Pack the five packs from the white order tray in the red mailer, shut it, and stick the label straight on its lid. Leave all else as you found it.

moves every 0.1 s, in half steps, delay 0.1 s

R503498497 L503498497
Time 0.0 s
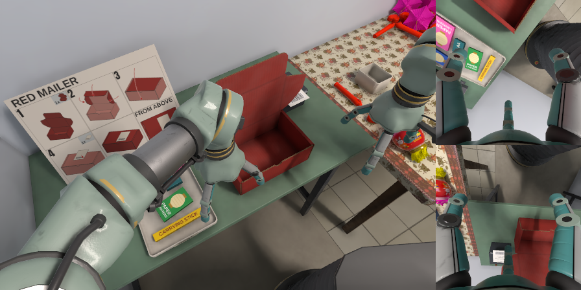C556 R584628337500600500400500494142t500418647i571541647m429541647e653577323 L495625312500600500600500506142t500582647i571459647m429459647e465550249

B502499505
B508498517
B516497534
B523495550
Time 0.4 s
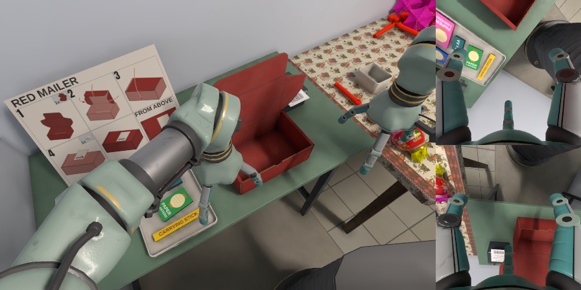C556 R582627338500600500400500491142t500418647i571541647m429541647e651577325 L494625310500600500600500509142t500582647i571459647m429459647e465550248

B529494563
B533493571
B535494575
B534494573
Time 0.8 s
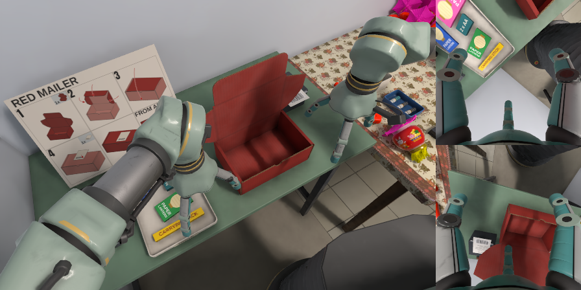C556 R563628347500600499403500474142t500418647i571541647m429541647e635578345 L481625305500600500596500526142t500582647i571459647m429459647e464550239

B531494568
L501496496 B526494557
B519496543
B511498525
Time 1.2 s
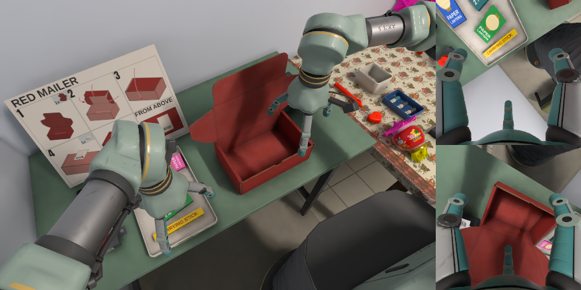C556 R544628352501600500409500459142t500418647i571541647m429541647e613577364 L470626297501600500591499542142t500582647i571459647m429459647e465550228

hold
hold
R504496498
hold
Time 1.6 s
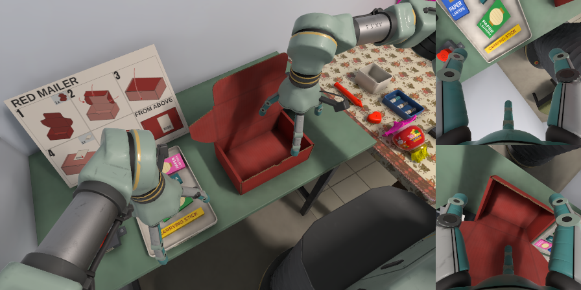C556 R539628352500600500411500455142t500418647i571541647m429541647e607577368 L468625294500600500589499546142t500582647i571459647m429459647e465550225

hold
hold
hold
hold
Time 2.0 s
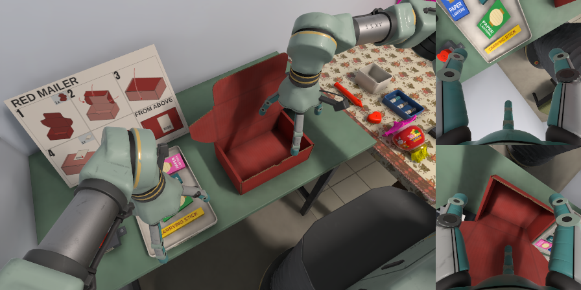C556 R539628353500600500411500455142t500418647i571541647m429541647e607577367 L468625294500600500589500545142t500582647i571459647m429459647e465550225

R510494503500484500500t500503500i497498500m503498500 L479484475502488504500t500497500i497502500m503502500
R518492509500468500500t500512500i490494500m510494500 L452472454505474509500t500488500i490506500m510506500
R526488519500448500500i490494500m510494500 L424458426509458515500t500488500i490506500m510506500
R532486521500434500500t500510499i491495499m509495499 L410450404513450518500t500490500i490505500m509505500
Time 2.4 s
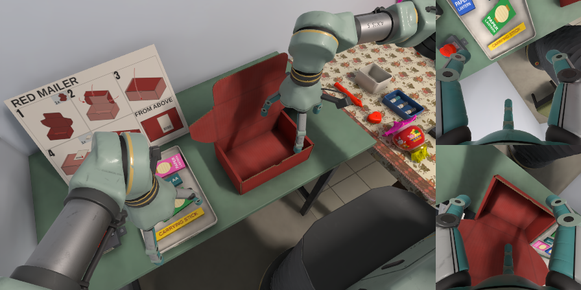C556 R540627354501600500415500447132t500426647i564537647m436537647e608577368 L464623291498600501586501551132t500574647i564463647m436463647e465550222

R538484523500426500500t500507499i491495499m509495499 L403448391518446519500t500494500i490505500m510505500
R540484524500422500500t500505500i490495500m510495500 L402450385522444523500t500495500i490506500m510505500
R540484527500422500500t500505500i489494500m511494500 L401454384529446528500t500495500i491506500m509506500
R538484526500422500500t500506500i489494500m511494500 L401456387535448533500t500494500i491505500m509506500
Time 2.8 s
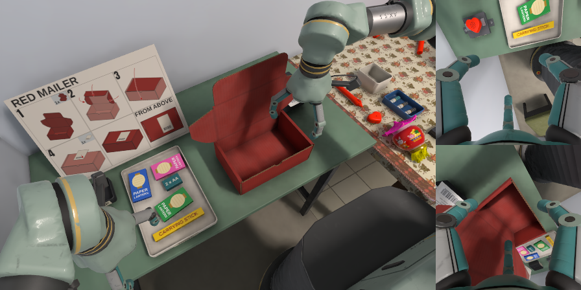C556 R545626357501600500437500422111t500435646i554531646m446531646e614574368 L451617277489599508571502571111t500566647i554469647m446468647e468555203

R538484526500422500500t500508500i490494500m510494500 L405456398543456540500t500493500i496502500m503502500
R538484526502422501500t500509500i496497500m504497500 L412456411547464543500t500492500i496502500m504502500
R538484526502422501500t500509500i496497500m504497500 L424454431552472547500t500492500
R538484526500422500500t500509500i496498500m504498500 L434450452554480548500t500498500i492505499m509505499
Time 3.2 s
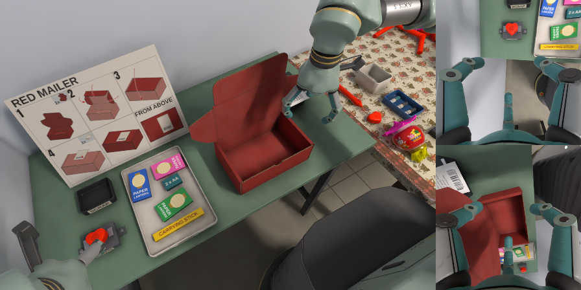C556 R551623361500600500478500402087t500445646i543525647m457525647e620571368 L433610260464590525550495587093t500556647i546473647m453473647e476564181

R538484526500420500500t500508500 L447442473555490550500i499501500m501501500
R538484526500420500500t500501500i494496499m506496499 L459436487555496552500t500498500
R538484526500420500500t500508499i486492497m514492497 L472428503557502551500
R538482526500422500500t500503500i497498500m503498500 L486422514557506551500e514596457
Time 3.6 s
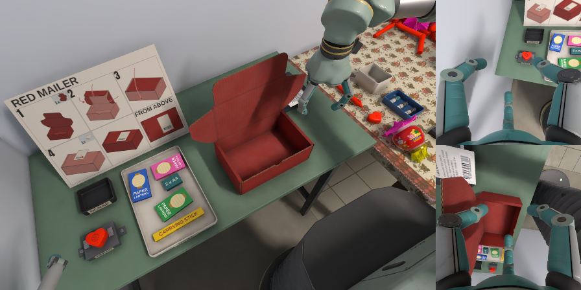C556 R556621365500600500520500402073t500452646i537521646m463521646e626569368 L424601256441567546547482587087t500554647i544475647m456475647e482577167

R538484526501422498500t500502500i504503501m496503501 L499414527556512548500e500600472
R538484526502422501500 L511410537558518546500e491602482
R538484526502420501500 L521406550559522542500e478594498
R538484526500420500500i502501500m498501500 L528406564561526536500
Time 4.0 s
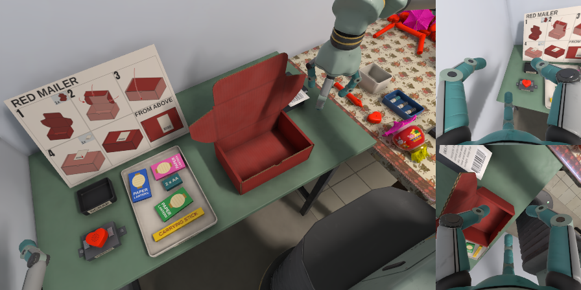C556 R561619369500600500553500415071t500455646i537522646m463522646e631567367 L422589260432538562556472578087t500552647i544475647m455474647e484592161

R538484526500420500500 L525412587561530523500
R538484526500422500500 L512424610559530509500
R538484526500422500500 L490452628548526488500
R538484526500420500500 L470482640534520471500
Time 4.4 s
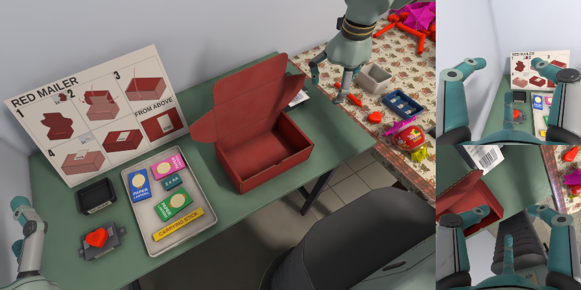C556 R567617373500600500583500445074t500455646i539523646m461523646e636565366 L425575272439505579571460558087t500552647i544475647m455474647e477604165

R540484527501420498500 L455514641520512457500
R540484527502420501500 L450540639507504449500
R538484526502422501500 L452562633497498446500
R540484524502422501500 L457578627488494444500
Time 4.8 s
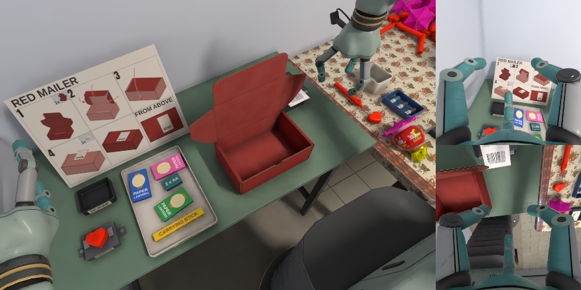C556 R572615377500600500599500484074t500455646i539523646m461523646e641563365 L419575294446504584566439544087t500552647i544475647m455474647e461605182

R538484523500426500500 L465590620484492443500
R534486522501430498500 L473598617478490444500
R531486519500440500500 L483606610476488444500
R526490516502450504500 L494614606470486445500e463498635
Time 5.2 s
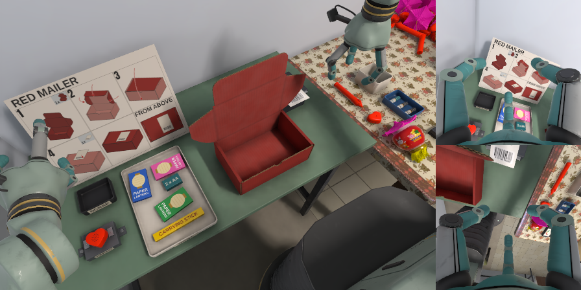C556 R578613382499600501596500527074t500455646i539523646m461523646e646562363 L412590315448528581541425552087t500552647i544475647m455474647e451604201

R522490510508462522500 L508620599467484445500
R521492506514472540500 L518622592464484446500
R516494503514482540500 L533624583461482446500
L545628575459482449500
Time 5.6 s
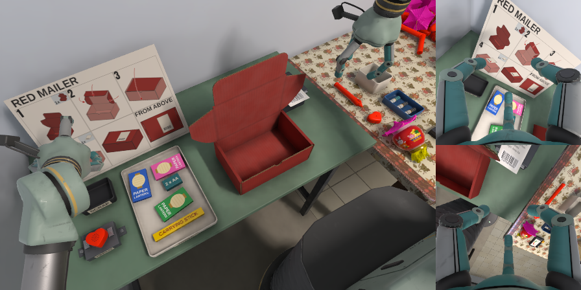C556 R580612383492600503589506545074t500455646i539523646m461523646e653564363 L412608329454552572517426565087t500552647i544475647m455474647e446603221

L557628566456480449500
L564630557453478450500
L576626549451476450500
L591620540448476453500
